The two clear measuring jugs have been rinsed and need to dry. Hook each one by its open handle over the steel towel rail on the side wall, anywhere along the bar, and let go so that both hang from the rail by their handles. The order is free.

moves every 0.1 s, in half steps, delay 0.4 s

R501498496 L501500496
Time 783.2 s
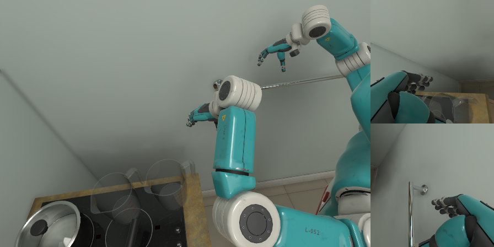C547 R559596393500600500422500562063t510492581i514569582m503570583r492570580l481569568e616591382 L503597335500600500578500438063t510508581i514431582m503430583r492430580l481431568e514586275

hold
R497500489495500503500
R489500479488498508500
R483498468479498511500e496496499
R476496455470498516500e497490497 L501498499
R471494442460498518500e494492498
R469490430449500519500e490496499
R468484418437502519500e493496499
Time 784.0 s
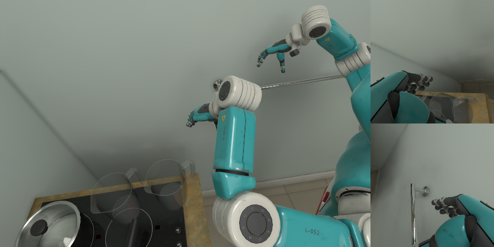C547 R557596391498600496421501562063t510492581i514569582m503570583r492570580l481569568e616592382 L503597335500600500578500438063t510508581i514431582m503430583r492430580l481431568e514586275

R469476408423504517500e494490498
R474466402411508512500e493488496
R479452404401514503500e490488496
R482440409389518492500e490488496
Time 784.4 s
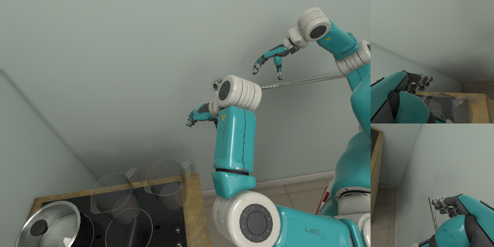C547 R551594379486593467420509560063t510492581i514569582m503570583r492570580l481569568e615590382 L503597335500600500578500438063t510508581i514431582m503430583r492430580l481431568e514586275

R484430419377520482500e491486495
R483422434369522472500e493484493
R479420455363524459500e493484493
R473422479358526446500e490484494
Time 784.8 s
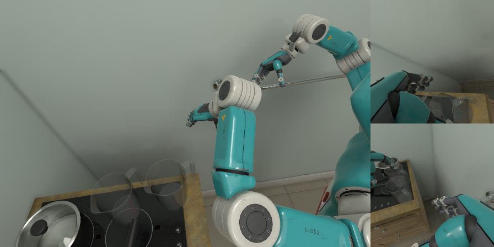C547 R545586358475555420422538550063t510492581i514569582m503570583r492570580l481569568e614588381 L503597335500600500578500438063t510508581i514431582m503430583r492430580l481431568e514586275

R469430502355526438500e493486493 L503500497
R462446522351526429500e494484492
R458468538350524425500e494484492
R459492549349524423500e495486493
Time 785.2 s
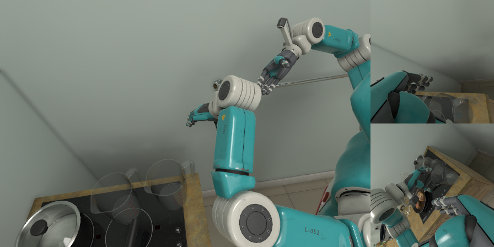C547 R540569344462475411441580503063t510492581i514569582m503570583r492570580l481569568e614584379 L503597335500600500578500438063t510508581i514431582m503430583r492430580l481431568e514586275

R462516555351526424500e497484492
R468536554354528426500
R476554551358530428500
R487566542363532432500
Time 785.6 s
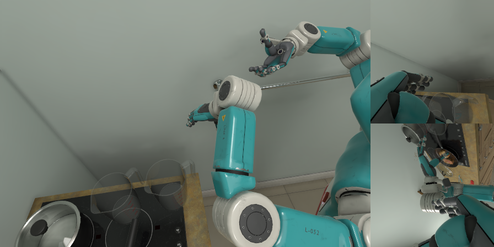C547 R531556350424439477473561425063t510492581i514569582m503570583r492570580l481569568e613580378 L503597335500600500578500438063t510508581i514431582m503430583r492430580l481431568e514586275

R498572533370536438500
R508572524382538443500e495490493
R516572512392538447500e498486490
R521566503404538452500e498486490
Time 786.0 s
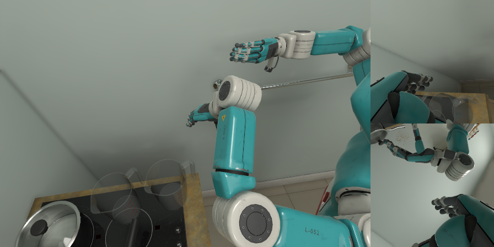C547 R523565363406500535466477409063t510492581i514569582m503570583r492570580l481569568e613577376 L503597335500600500578500438063t510508581i514431582m503430583r492430580l481431568e514586275

R524556497415538457500e497490492
R527546494428536463500e497492495
R524538492442530469500e497494497
R521530492455524476500e496496496
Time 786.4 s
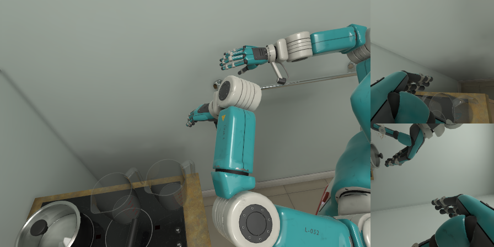C547 R524582369431568526428440465063t510492581i514569582m503570583r492570580l481569568e614574374 L503597335500600500578500438063t510508581i514431582m503430583r492430580l481431568e514586275

R518522492466518481500e496496496
R512512492478512489500e496498499
R507504495491506495500
R503500497497502497500
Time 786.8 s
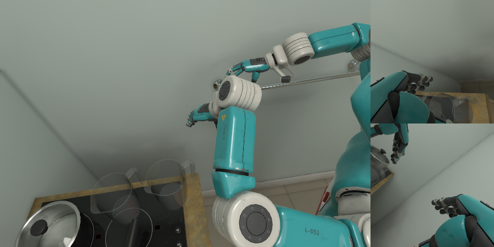C547 R530594368459591493410461520063t510492581i514569582m503570583r492570580l481569568e614572372 L503597335500600500578500438063t510508581i514431582m503430583r492430580l481431568e514586275

R503498497500500500500
hold
hold
R489508485t500512501i500488501m500488500r500488500l500491504e480502501 L487502488503500503500
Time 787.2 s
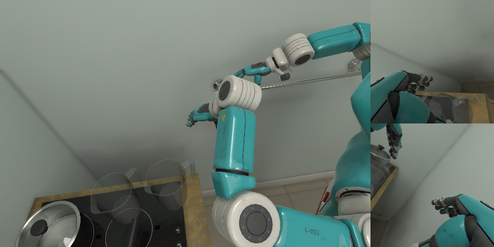C547 R532597367465592483409472531063t510492581i514569582m503570583r492570580l481569568e614571372 L503597335500600500578500438063t510508581i514431582m503430583r492430580l481431568e514586275

R474516469e465500501 L467508476506500502500
R456526453t500512500i500488500m500488500r500489500l500491504e445500496 L446514465510498504500
R444534440t500502500i500501500m500500499e428492484 L429516456512498505500
R435540432t501516498i500493499m500495499r500495500l500495501 L419520450513498506500
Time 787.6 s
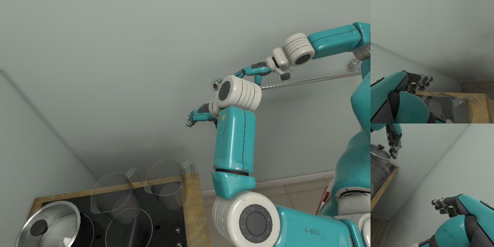C547 R532597367466592483409472531063t510492581i514569582m503570583r492570580l481569568e614571372 L503597335500600500578500438063t510508581i514431582m503430583r492430580l481431568e514586275

R435542429t500508500i500497500m500498500 L416520447515498508500
R436542430t501523495i500488499m500493500 L416520447513498509500
R436542430t499500500i500498500m500499501 L418520448513498509500
R435542432t500492500i500502500m500499500e413536465 L419520450515498508500
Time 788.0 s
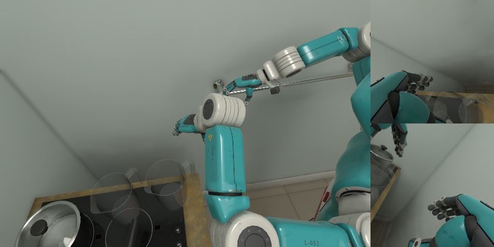C547 R521603357466592483409472531044t510504582i514558583m503559582r492557580l481559572e600570369 L490600327497600507579507439063t510508581i514431582m503430583r492430580l481431568e512592265

R437540433e416552468 L418520451513498506500
R438540434i500503500e420558461 L421518454512498508500
R438540434e424566454 L427518456512498508500
R440540436e430576449 L444514464510500506500
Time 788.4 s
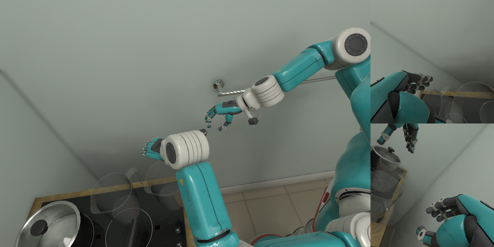C547 R508611343466593484409472531020t510521580i514549583m503553582r492554580l481555573e586571362 L473605318492598516579516441063t510508581i514431582m503430583r492430580l481431568e512597258

R444538440e440580441 L463510475507500504500
R457530452e457568443 L484504488
R474520466e475548453 L500500497501500501500
R491508484e486528471
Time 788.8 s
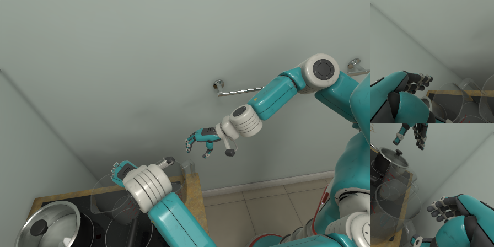C547 R492621327466592483409472531036t510508582i514554583m503554582r492554580l481555572e566586351 L454609307486596526579527444063t510508581i514431582m503430583r492430580l481431568e512600257

R501502496
hold
hold
hold
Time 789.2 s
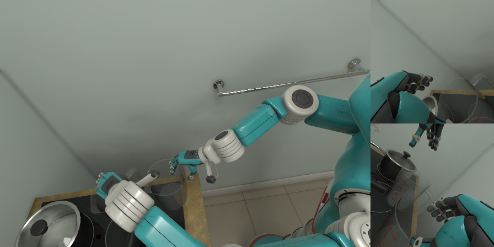C547 R483627318466592483409472531036t510508582i514554583m503554582r492554580l481555572e560596343 L449610304485595529578529445063t510508581i514431582m503430583r492430580l481431568e512601258

hold
R508498499 L508498499
R510498501 L511496499
R510498501
R509498502 L509498502
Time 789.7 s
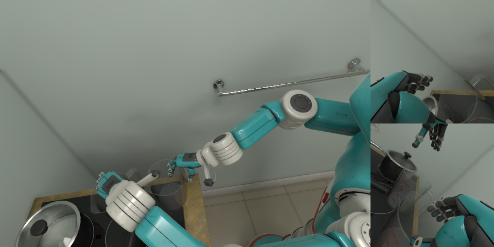C547 R482627318466592483409472531036t510508582i514554583m503554582r492554580l481555572e560596342 L449610304485595529578529445063t510508581i514431582m503430583r492430580l481431568e512601258

hold
hold
R507514501t500505500i500495500m500495500r500495500l500497500
R509528502e496532504
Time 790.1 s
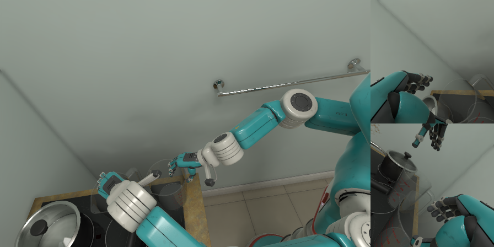C547 R483627317466592483409472531036t510508582i514554583m503554582r492554580l481555572e560596343 L450610304485595529578529445063t510508581i514431582m503430583r492430580l481431568e512601258

R509538502t500505500i500495500r500495500l500497500e495544506
R507544501t500504500i500495500m500495500r500495500l500497500e499544501
R507542501t500504500i500495500m500495500r500495500l500497500e499542499
R507538501i500494500r500495500l500497500e498538496
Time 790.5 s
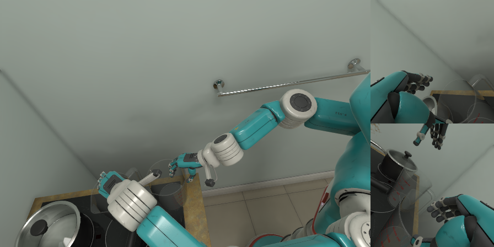C547 R483629318466592483409472531032t510510582i514552583m503552582r492552580l481554573e560596343 L450610305485595529578529445063t510508581i514431582m503430583r492430580l481431568e512601258

R507534501t500503500i500494500m500495500r500495500l501497500e500538494
R506528500t500503500i500494500m500495500r500495500l501496500e499536492
R506516500t500503500i500494500r500495500
Rt499503500i500494500m500495500r500494500l500502500
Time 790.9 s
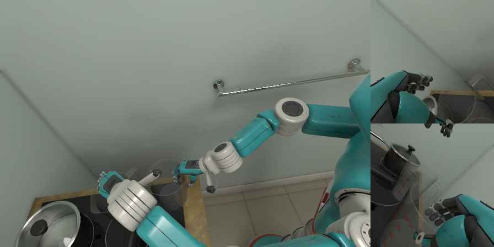C547 R483638318466592483409472531021t510515582i514545583m503546582r492545580l481550573e560605345 L450610305485595529578529445063t510508581i514431582m503430583r492430580l481431568e512601258

Rt499503500i500494499m500495500r500494500
Rt500504500i500494499m500495500r500494500
Rt500504500m500495500r500495500
Rt500500501i500498500r500496500l500502500
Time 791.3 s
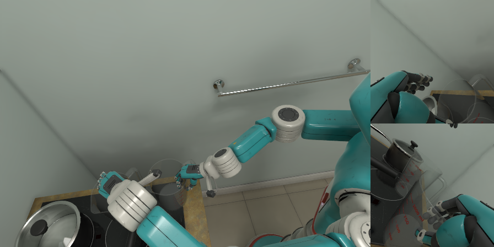C547 R483643318466592483409472531011t510518582i514538583m503541583r492540581l482546573e560611345 L450610305485595529578529445063t510508581i514431582m503430583r492430580l481431568e512601258

Rt501508498i499497499m500499499r500496500
Rt501513495i499494497m500499498
Rl500501500
R507498501t501514494i500493496m500499499r501496498l500501500
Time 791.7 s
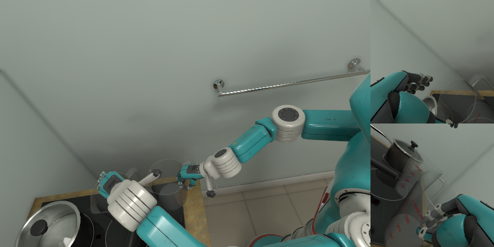C547 R483643318466592483409472531003t510521582i514533583m503535583r492533581l482550573e560611345 L450610305485595529578529445063t510508581i514431582m503430583r492430580l481431568e512601258

R507486501t501515493i500491495m500498499
R507472501t501515493i499490495r501495497l500501500
R506458500t501516493i499488494m500496499r502494497 L507498498
R506448500i500486494
